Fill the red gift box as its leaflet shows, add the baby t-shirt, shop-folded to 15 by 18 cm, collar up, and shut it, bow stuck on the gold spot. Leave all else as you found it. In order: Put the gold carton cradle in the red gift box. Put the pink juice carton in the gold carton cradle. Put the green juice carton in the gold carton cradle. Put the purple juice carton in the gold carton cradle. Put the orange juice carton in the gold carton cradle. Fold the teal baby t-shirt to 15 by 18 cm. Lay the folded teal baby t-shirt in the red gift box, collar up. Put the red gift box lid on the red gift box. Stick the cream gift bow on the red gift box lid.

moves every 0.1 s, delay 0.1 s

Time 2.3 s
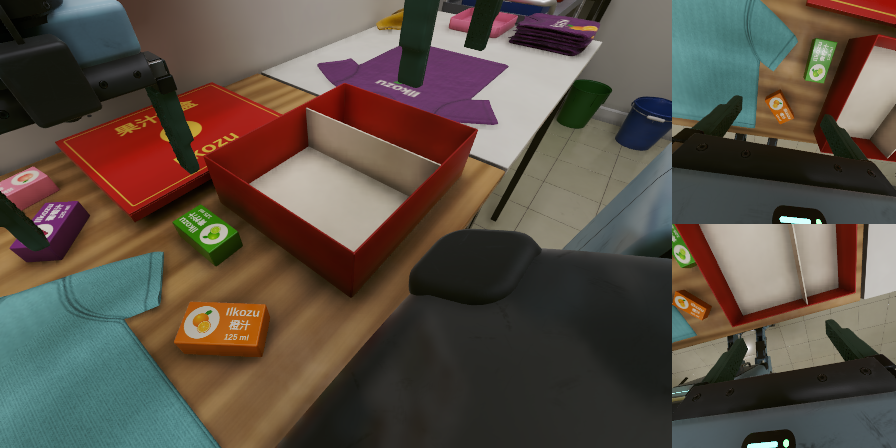C547 R525529326499600500568500573110e598497318 L455546296500600499569501573110e420503229 E453547

hold
E508500
E529498
E560496
E593494
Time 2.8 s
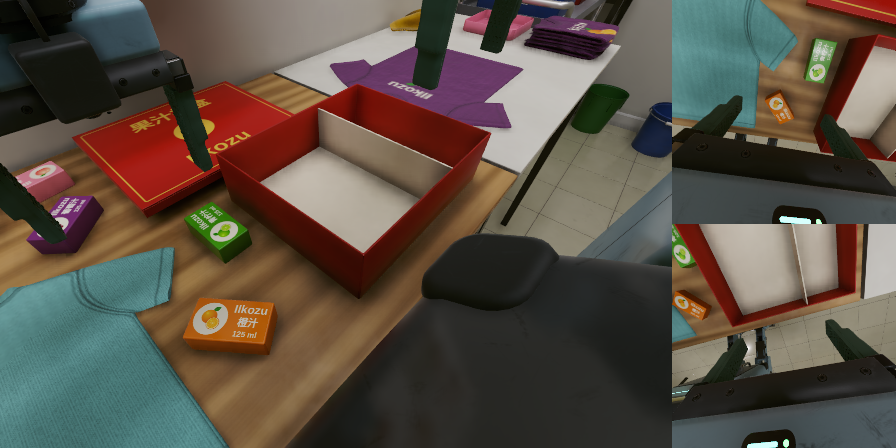C547 R534529323499600500575500566110e606497308 L462546300499600500576501565110e420504236 E459547

E621493
E641492
E650491
E649491
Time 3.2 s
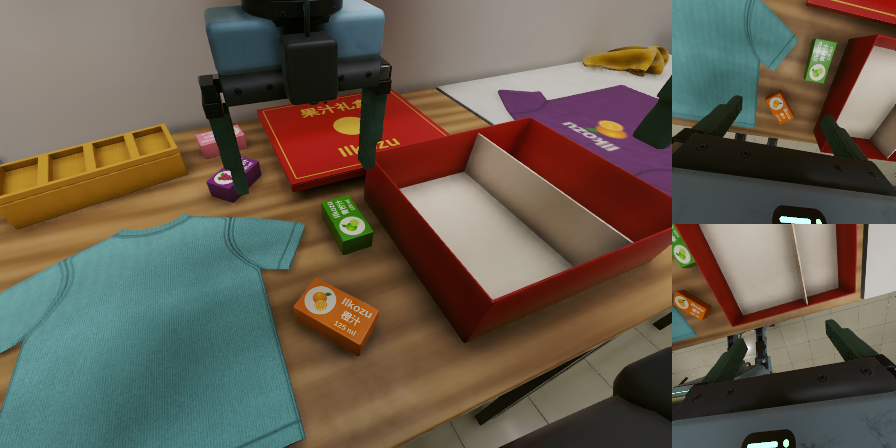C545 R579530289500600501599500516110e631498238 L505547309499600500599501515110e436504277 E491545

E636492
E614493
E582495
E548497
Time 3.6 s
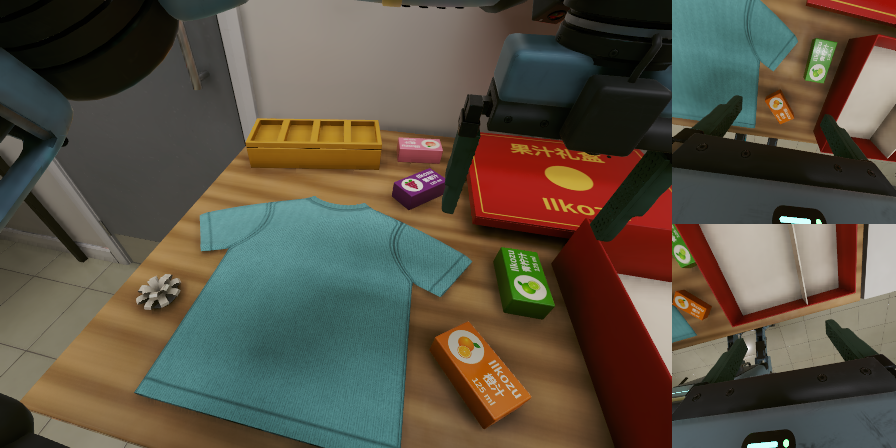C543 R598531240500600501593500464110e617499169 L544548294499600500593501463110e469505302 E521543

hold
hold
hold
hold
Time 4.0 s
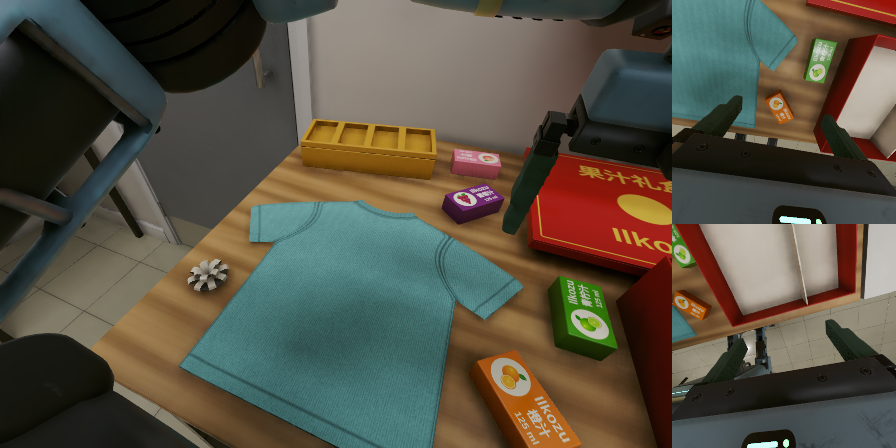C543 R599531233500600501590500456110e612499160 L549548290499600500590501456110e474505304 E526543

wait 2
E497499
E479494
E449485
E416476
E392469
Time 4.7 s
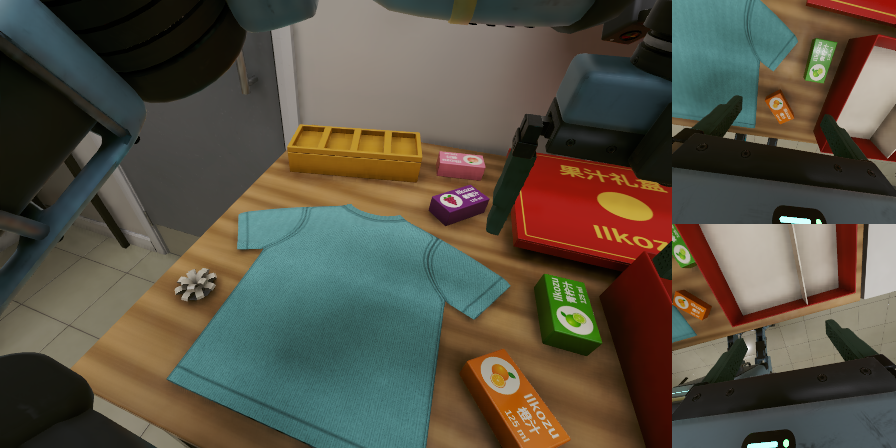C541 R597532244500600501595500468110e620500174 L542549296499600500594501467110e466506300 E519541

E383467
E394470
E422477
hold
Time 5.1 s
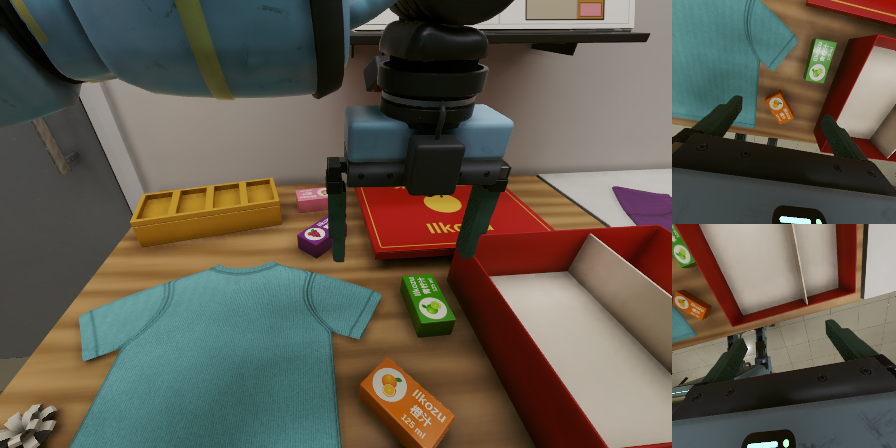C533 R579535287500600501599500514110e631503234 L506552307499600500599501514110e437509276 E492533

hold
hold
hold
hold
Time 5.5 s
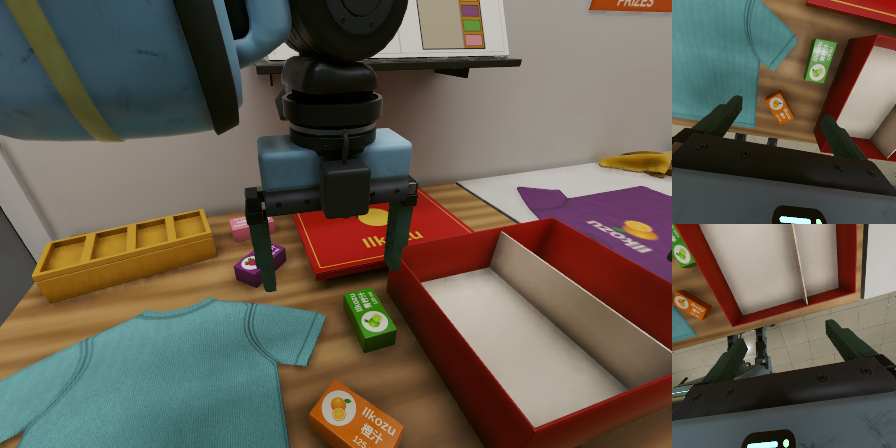C531 R573535295500600501597500525110e630503248 L498552307499600500597501524110e432509269 E486531

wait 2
L483499503
L466497505
L458496506
L459497506
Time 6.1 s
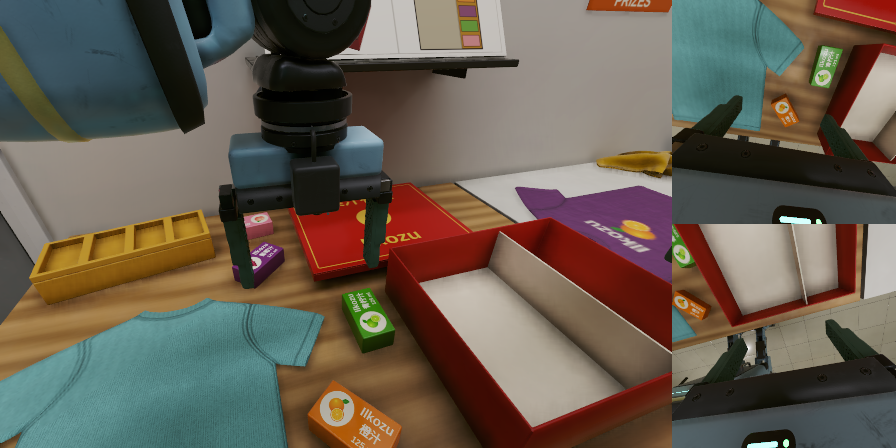C531 R573535295500600501597500525110e630503248 L491552308499600500597501524110e426510268 E486531

L460497506e471501491
L460497506e472501490
L459496506e473501489
L459497506
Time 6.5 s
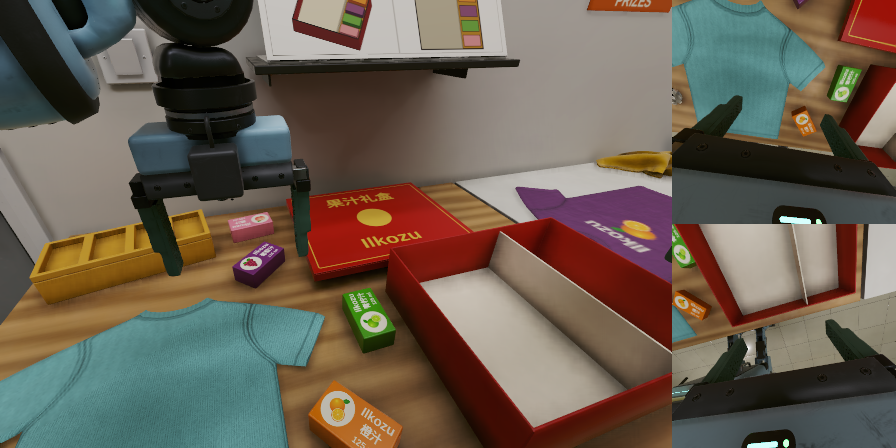C531 R573535295500600501597500525110e630503248 L471550311500600500597500524110e410511264 E486531

L459497506
L460497506
L460497506
L459497506e480503488
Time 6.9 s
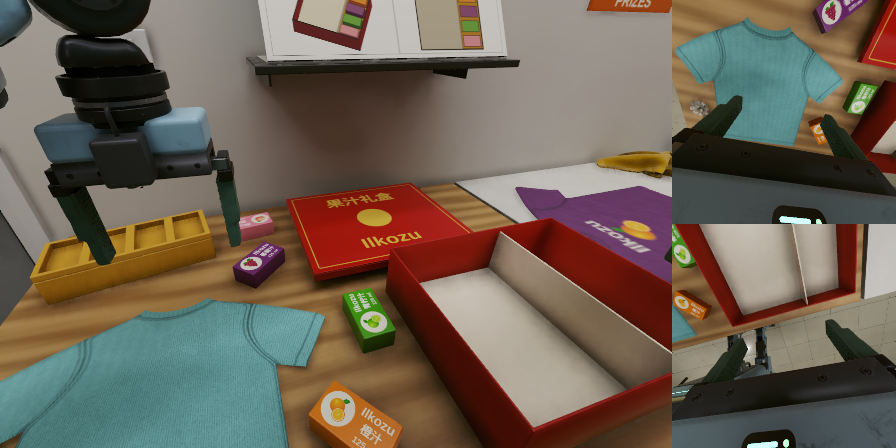C531 R573535295500600501597500525110e630503248 L453549314500600500597500524110e400513260 E486531

L460497506e482501487
L460496506500499500500
L460496506
L459497506
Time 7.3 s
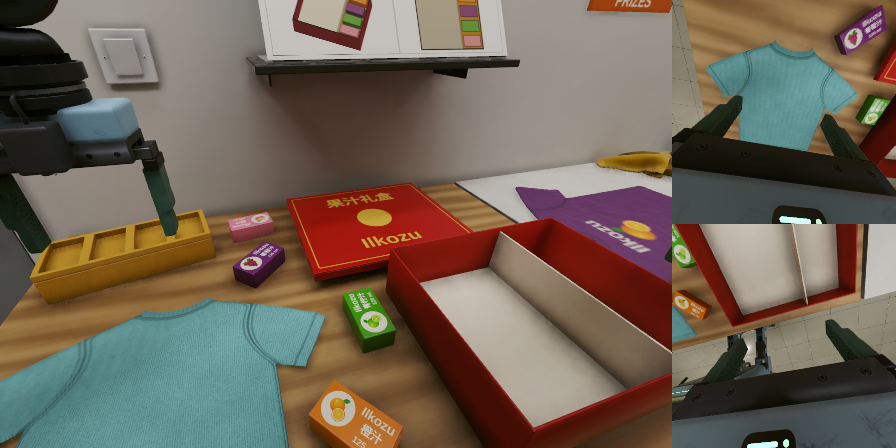C531 R573535295500600501597500525110e630503248 L436547317500600500597500525110e393515255 E486531

L459497506
L462497506
L477498503
L493500501
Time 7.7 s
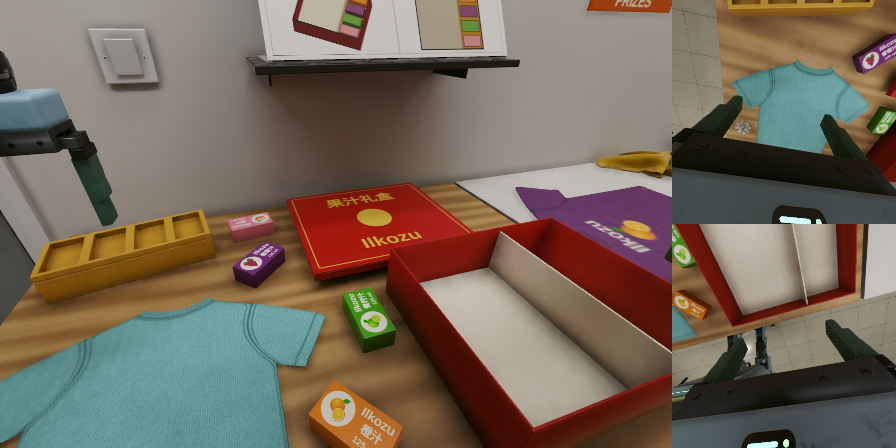C531 R573535295500600501597500525110e630503248 L419546319500600500597500525110e389516253 E486531

hold
hold
E499498
E497482
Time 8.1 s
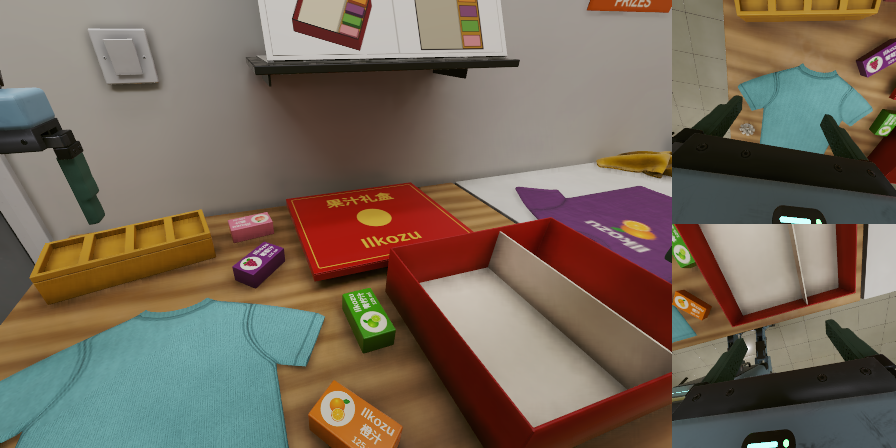C531 R573535295500600501597500525110e630503248 L419546319500600500597500525110e389517253 E486531

E493455
E490431
E489425
E492443
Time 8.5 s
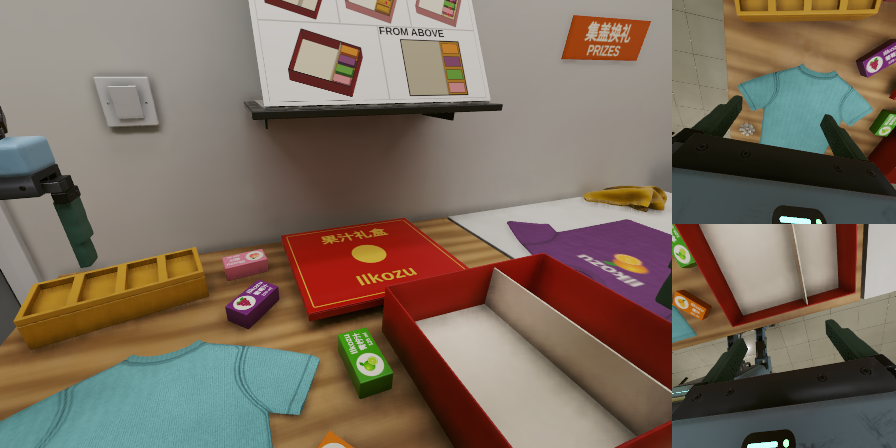C520 R571540296500600501596500527110e629508251 L416550316500600500596500528110e388521249 E484520

hold
hold
hold
hold
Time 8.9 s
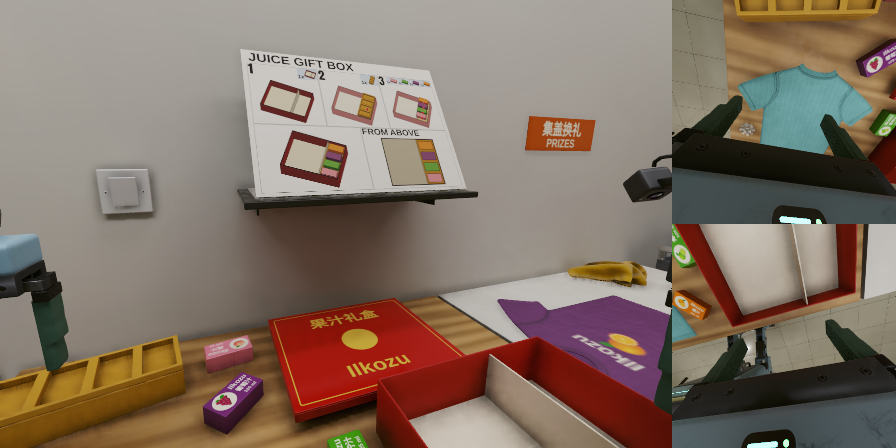C512 R569543298500600501596500530110e629511255 L414554315500600500595500530110e388524247 E483512

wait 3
L498500499 B500500499
L495500498 B500498497
L492500496501499500500e494498492 B499497495
L489500495500498500500 B498495493
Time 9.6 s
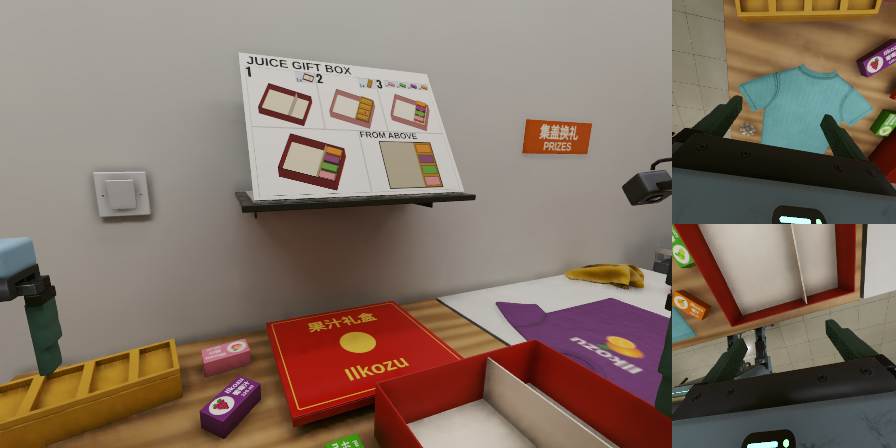C511 R569543298500600501596500530110e629511254 L412554314500600500595500530110e387524245 E483512

L486499492500498500500 B498494490
L482499491500498500500 B498493487
L479500490500497500500 B498492485
L477500487500496500500 B498491484
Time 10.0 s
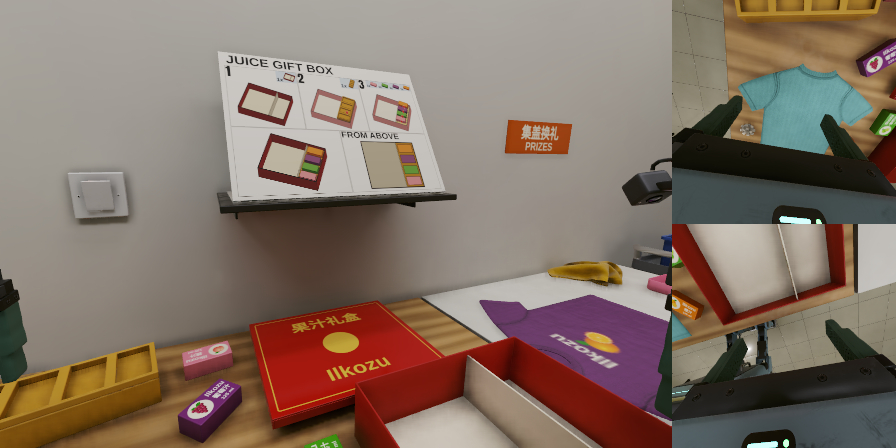C511 R569543298500600501596500530110e628511255 L406554311500600500594500533110e383525242 E483512

L476500485500496500500 B497490482
L473499484500496500500 B497488480
L471500483500496500500e487501481 B496488479
L471500482500496500500 B496487479
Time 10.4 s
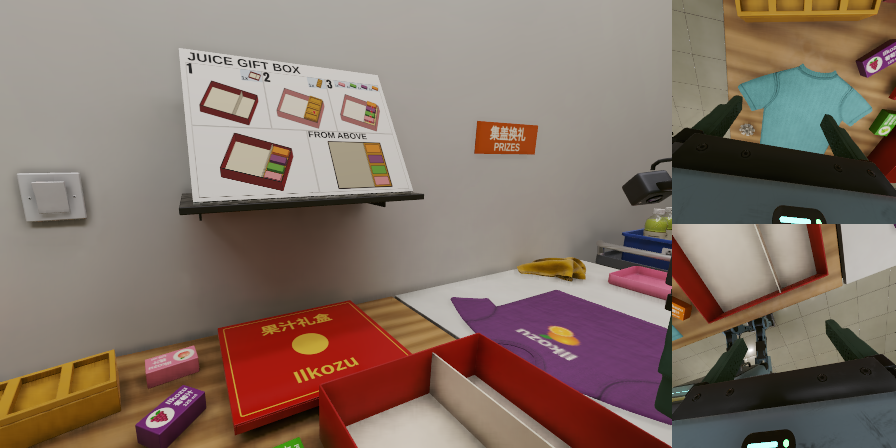C511 R569543298500600501596500530110e629511254 L393554304500600500592500539110e376527233 E483512

L469500480500496500500 B496487477
L469500479500495500500 B496487477
L470500479500495500500 B496487476
L469500478500495500500 B496486477
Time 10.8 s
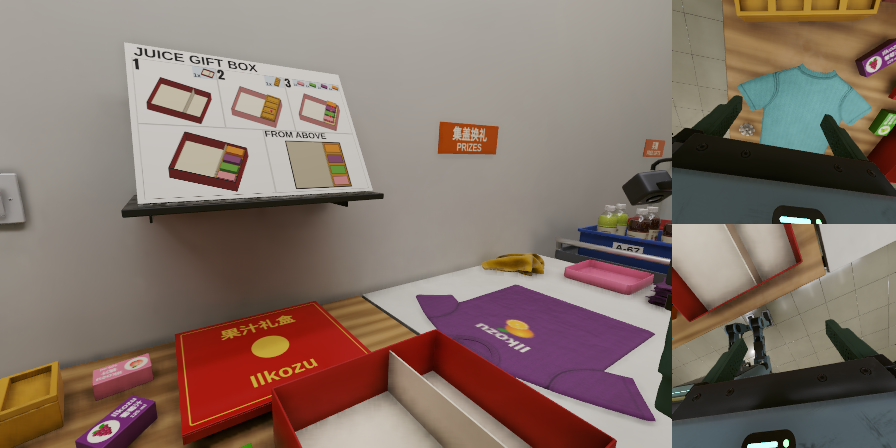C511 R569543298500600501596500530110e629511255 L380554295500600500589500546110e370529224 E483512

L470500478500496500500e491502479 B496487477
L472500478499496500500 B497487477
L473500479499496500500 B497488478
L475501480500496500500 B497488480
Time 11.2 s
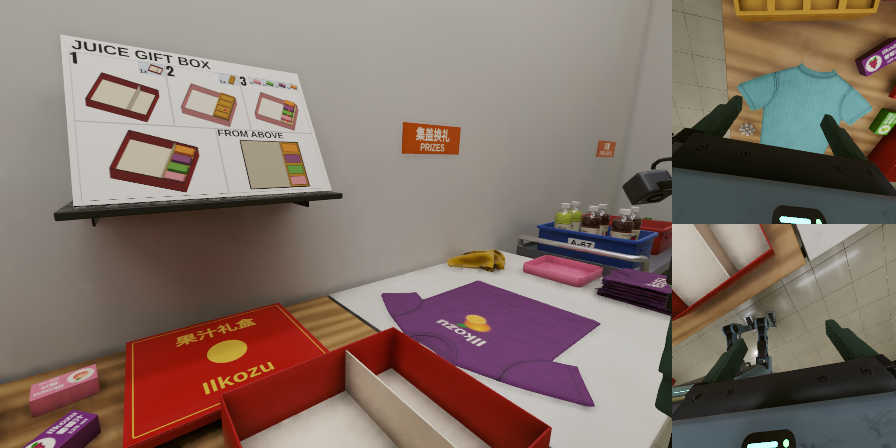C511 R569543298500600501596500530110e629511255 L367553285500600500586500551110e367531215 E483512

L477500480500496501500 B496489481
L479500481500496501500 B497490482
L481500483500497500500e497499484 B497491484
L483501486500497500500 B498492486
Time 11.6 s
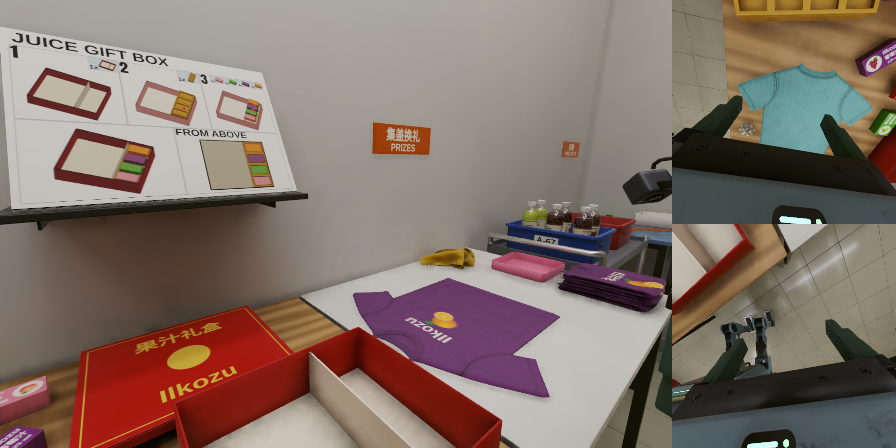C511 R569543298500600501596500530110e629511255 L358554277500600500583500556110e364533208 E483512

L486500488500497500500 B498493488
L489500490 B499494490
L492500492500499500500e499499493 B499496493
L495500495e500497494 B499497495
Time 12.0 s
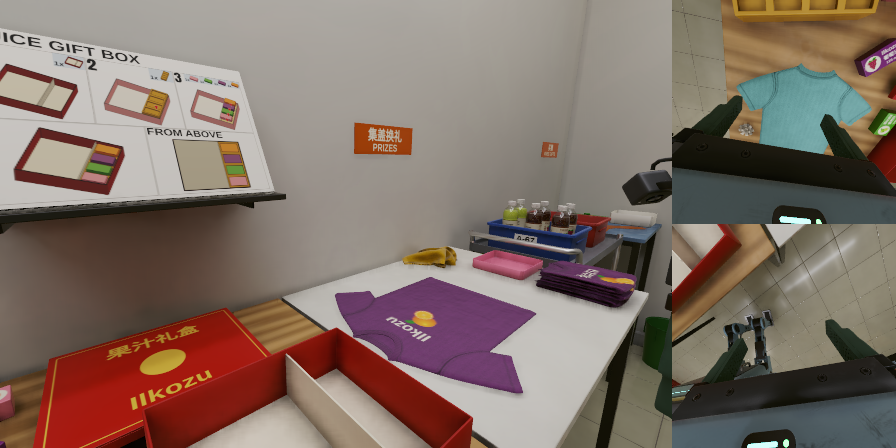C511 R569543298500600501596500530110e629511255 L353554273500600500581500559110e364533204 E483512

L497500497
hold
hold
hold
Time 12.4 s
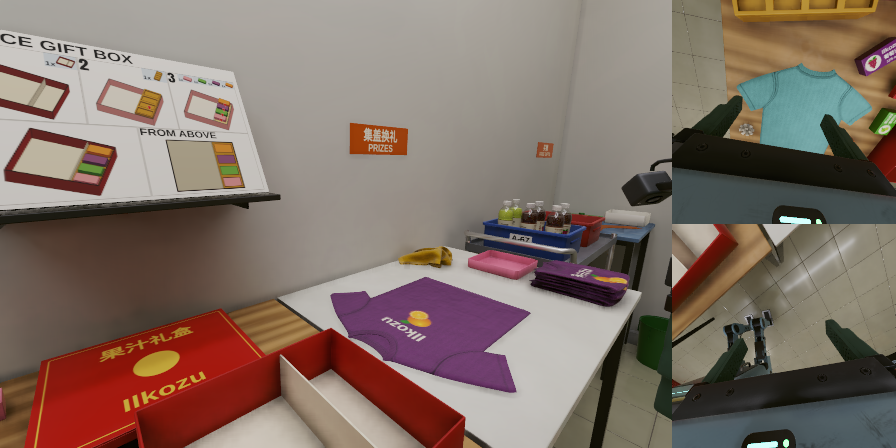C511 R569543298500600501596500530110e629511255 L352554272500600500581500559110e364533203 E483512

hold
L495507510500497500487
L488513520500494500474
L486517525500493500500
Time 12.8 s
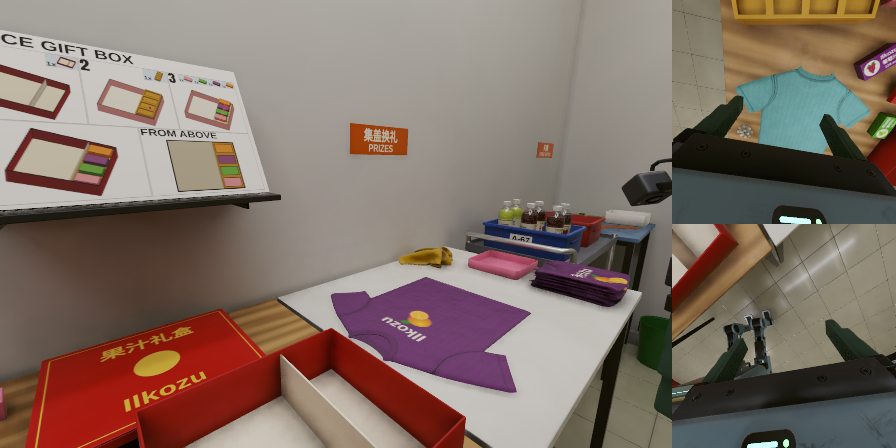C511 R569543298500600501596500530110e629511255 L350556275500600500579500561100e364533205 E483512

L486516525500493500477
L486516524500493500500
L487516524500494500487
L487516524500494501500
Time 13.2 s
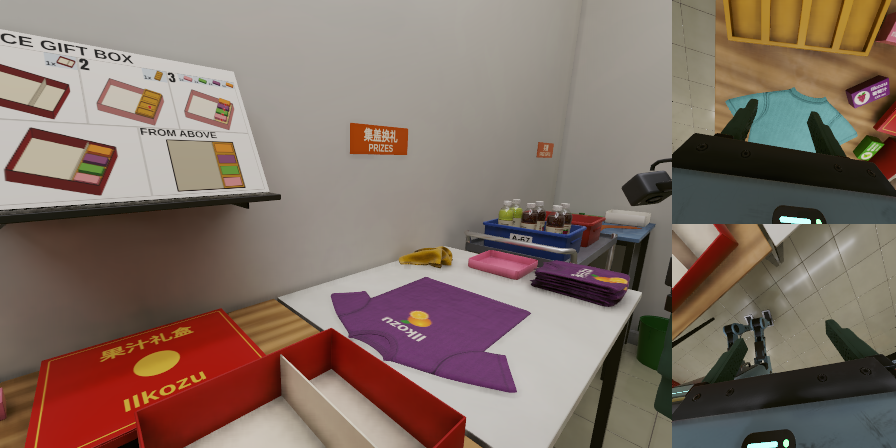C511 R569543298500600501596500530110e629511255 L344563285501600500573500569063e366533215 E483512

L486516524500493501486
L486516524500493500500
L487514522501494500500
L492509514501496501500
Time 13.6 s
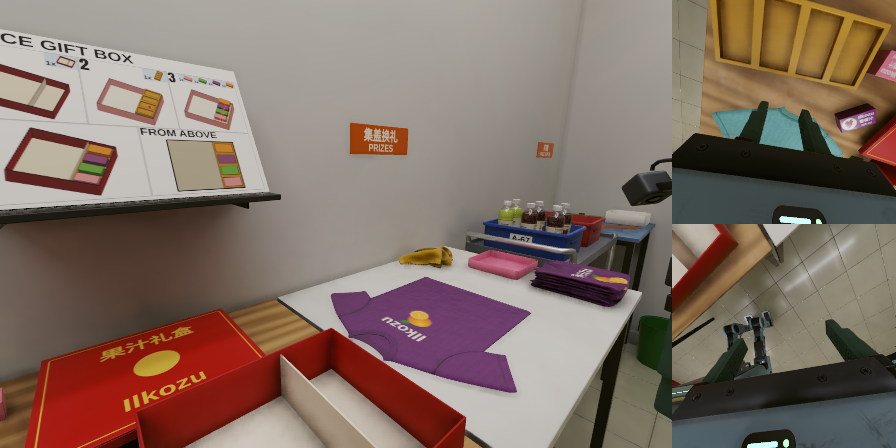C511 R569543298500600501596500530110e629511255 L338570297501600500565500576043e371535230 E483512

hold
hold
hold
hold
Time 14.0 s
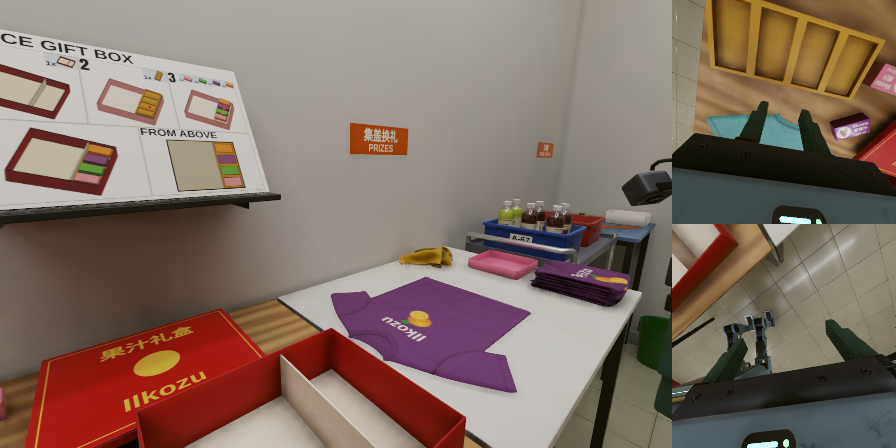C511 R569543298500600501596500530110e629511255 L337571298500600500564500577043e372535232 E483512

L498500497e499496497 B501499499
L496500492 B503498496
L494499487500499500500 B505497494
L492500482500498500500 B506496491
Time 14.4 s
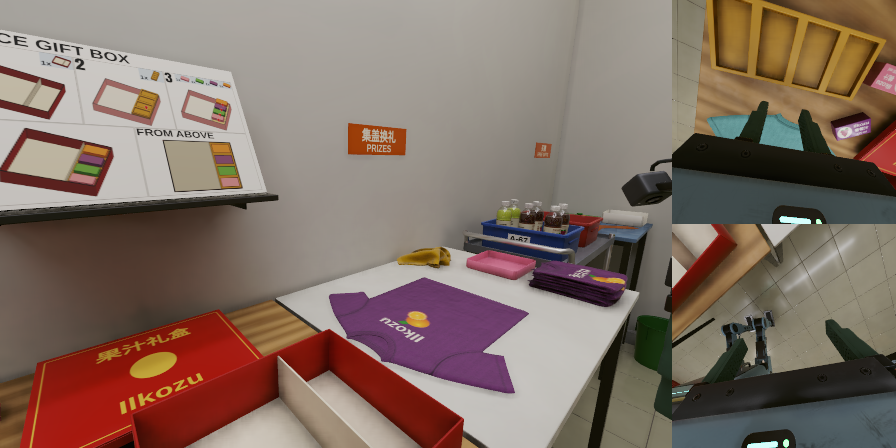C511 R569543298500600501596500530110e629511255 L336571295500600500563500578043e370535228 E483512

L489500477500497500500 B508495489
L488500473500497500500 B509494487
L487500470500497500500 B511493485
L487501467499497500500 B512492484
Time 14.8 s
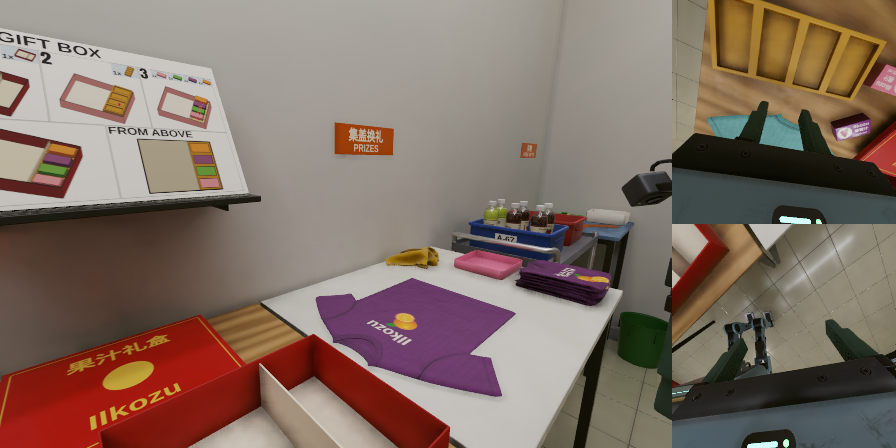C511 R569543298500600501596500530110e629511255 L331571284500600500560500580043e366536217 E483512

L486500464499497500500 B512492483
L486500463500497499500 B512492482
L486500461500496499500 B513491482
L487500462500496500500 B513491482
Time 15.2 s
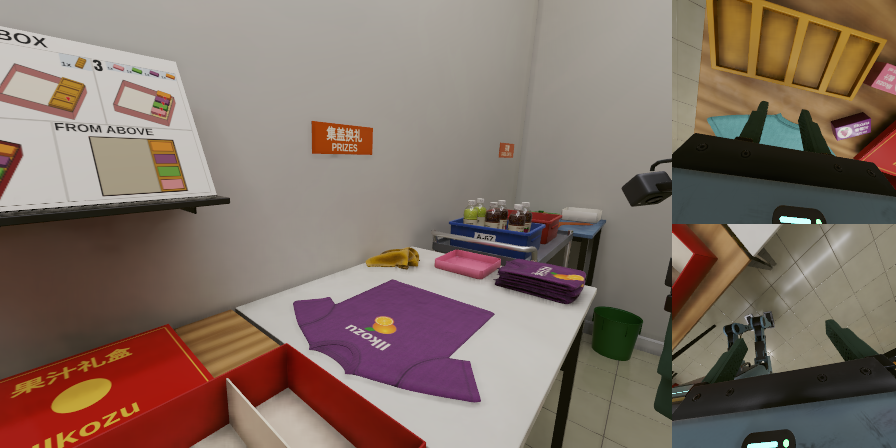C511 R569543298500600501596500530110e629511255 L324571268500600500555500583043e362540204 E483512

L488500464500497500500e496505472 B513492482
L489500465500497500500 B512492483
L490501467500497500500 B511493485
L491501471499497500500 B510493486
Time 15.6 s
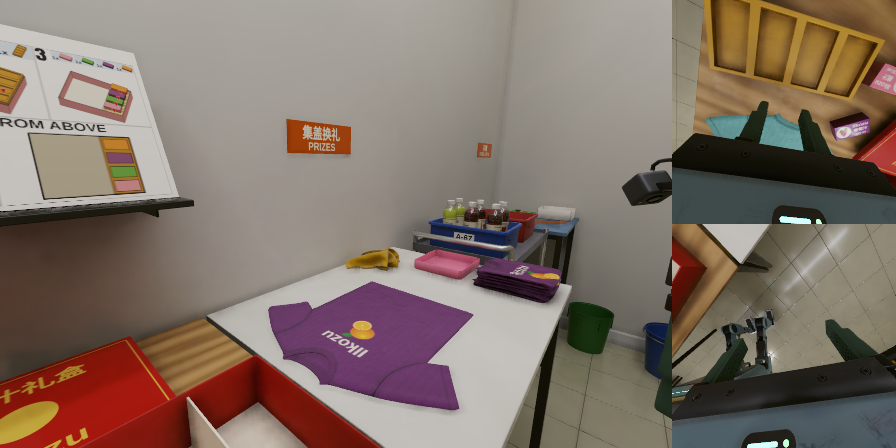C511 R569543298500600501596500530110e629511255 L319571252500600500551500586043e361543192 E483512

L492500475 B508494488
L495500479500498500500 B507495490
L497500484 B505497493
L497500490500499500500 B503498495
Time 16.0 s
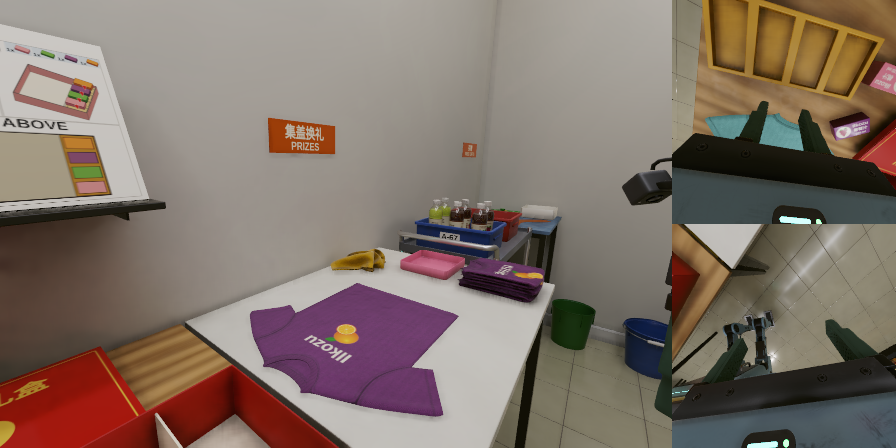C511 R569543298500600501596500530110e628511255 L317571244500600500549500587043e360545186 E483512

L498500495
hold
L500500500
hold
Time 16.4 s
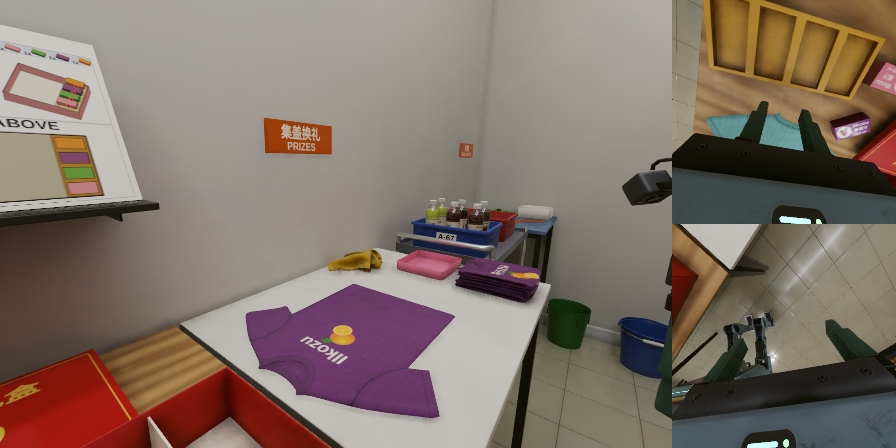C511 R569543298500600501596500530110e629511255 L316571242500600500548500588043e361546186 E483512

hold
hold
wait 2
E507514
E522541
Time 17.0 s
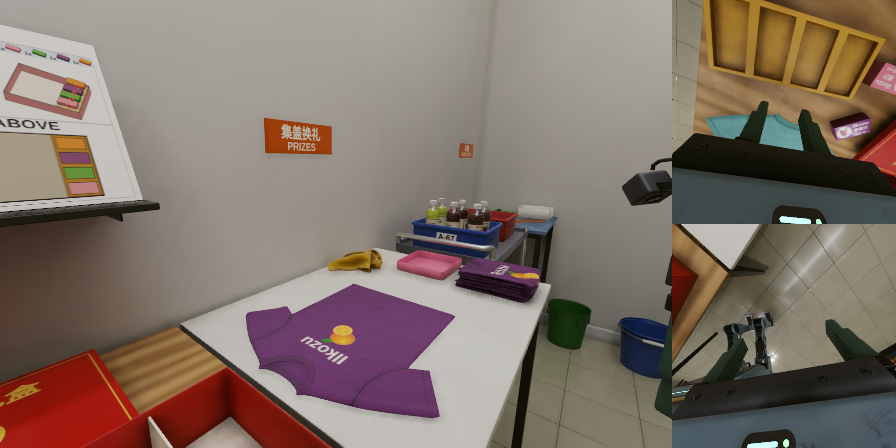C512 R570543298500600501596500529110e629511254 L317571243500600500549500587043e360546186 E483512

E541576
E556603
E561613
E556603
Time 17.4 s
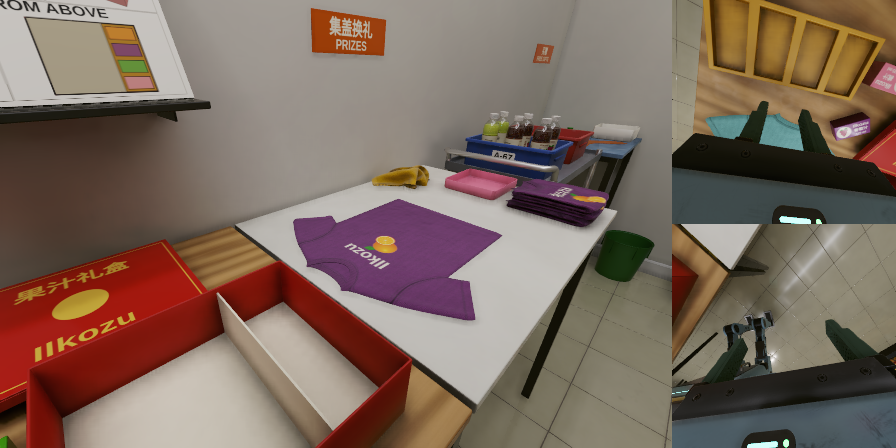C533 R582534282500600501600500509110e632502227 L323562279500600500565500576043e355537215 E495534

E541575
hold
hold
hold
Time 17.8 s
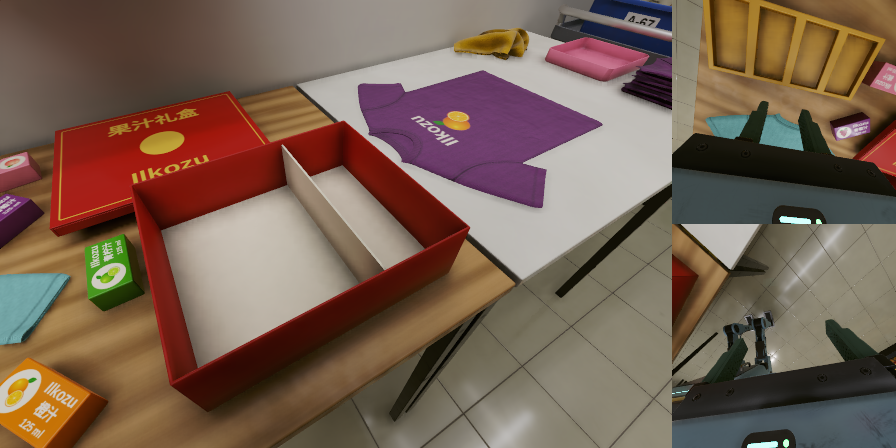C548 R589529272500600501600500495110e630497211 L332557306500600500575500566043e355532238 E503548

hold
hold
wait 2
L493506507500500500497
L486512515500500500495
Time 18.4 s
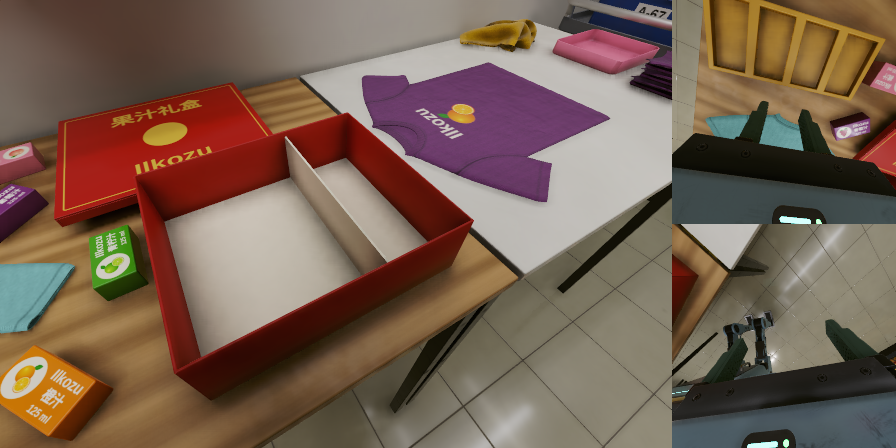C548 R589529272500600501600500495110e630497211 L331558307500600500576500565040e355531239 E503549

L484515519
L485514519
L484514518
L485514517
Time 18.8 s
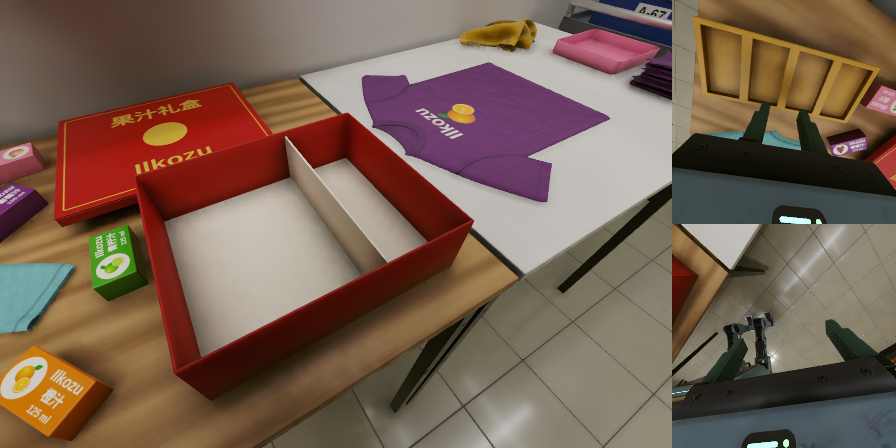C548 R589529272500600501600500495110e630497211 L325564315500600500576500565038e359529249 E503549

L491513511
L497512504500500501497
L499511500
L500511500
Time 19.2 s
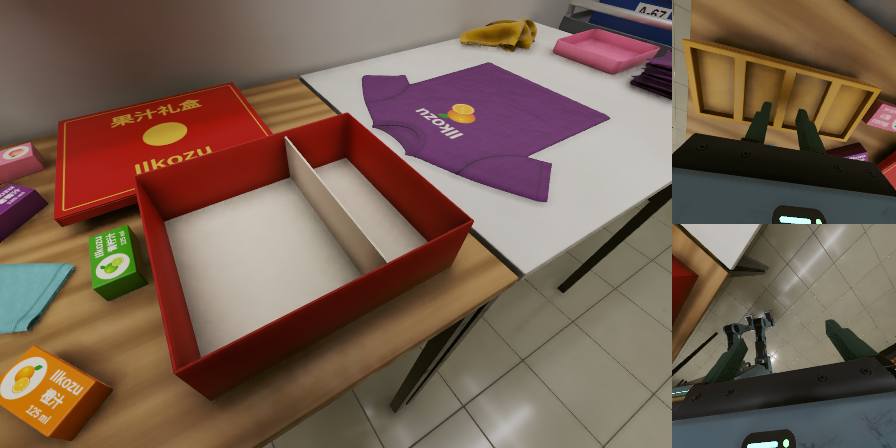C548 R589529272500600501600500495110e630497211 L322569318500600500576500565035e360530253 E503549

L500511500
L500511500
L500507500
hold
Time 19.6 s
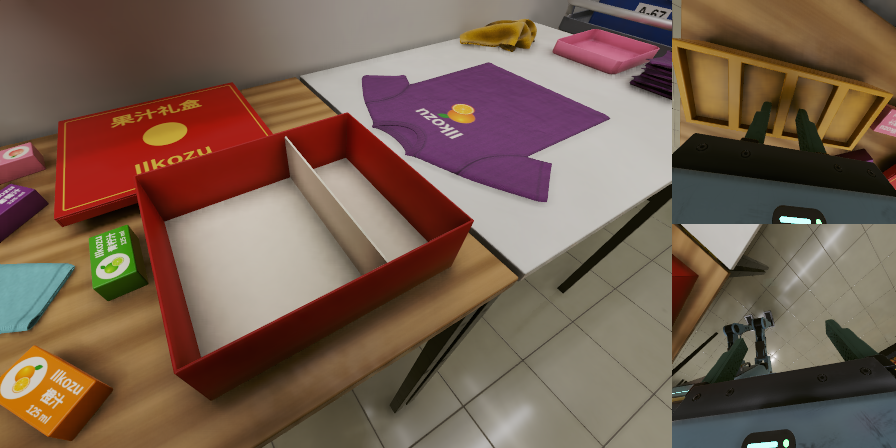C548 R589529272500600501600500495110e630497211 L322574318500600500576500565035e360532252 E503549

hold
L499502500
L498504501
L498505502
L498504502
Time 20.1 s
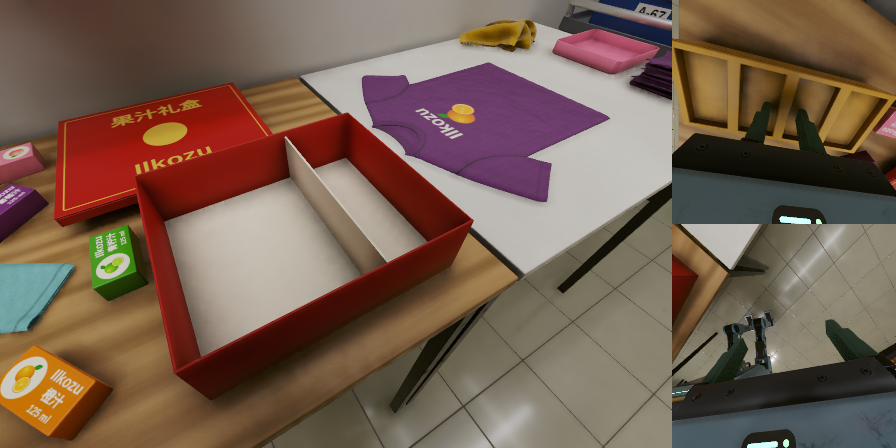C548 R589529272500600501600500495110e630497211 L322575318500600500576500565035e360532252 E503549

hold
hold
hold
L500501500500500500496
